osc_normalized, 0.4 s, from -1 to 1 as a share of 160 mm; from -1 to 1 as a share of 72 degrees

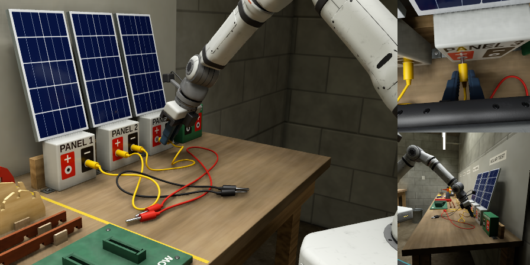R 713 234 53, 40 27 -88, 55 -84 -1, 15. Camera -331 595 375, 88 -39 -26, -39 -92 3

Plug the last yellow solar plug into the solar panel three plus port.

[0.084, 0.058, 0.002, 0.000, 0.000, 0.000, 1.00]
